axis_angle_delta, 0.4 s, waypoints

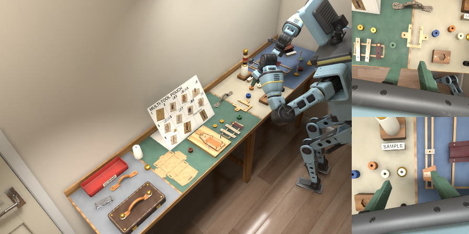R 493 -57 969, 34 0 -94, -2 -100 -1, 81. L 448 350 1073, 34 -11 -93, -33 -95 0, 33. Base. Camera -64 1762 2213, 46 -56 -68, -83 -55 -11

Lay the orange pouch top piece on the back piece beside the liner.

right position: -0.3 -2.7 -2.8; rotation: -0.05 0.15 0.99 20.5; gripper: 6.7
left position: 0.0 0.0 0.0
